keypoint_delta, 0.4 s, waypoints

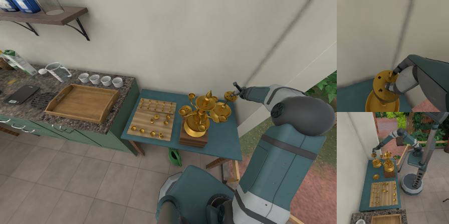R 470 609 564, -26 87 41, 84 0 54, 10, tips 15 29 124, 15 63 125, 6 45 63. Base. Head 40 56. Camera 895, 0 83 56, 100 0 0

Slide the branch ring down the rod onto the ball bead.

R499575499509500506493500495t503518494i503483494m500500500
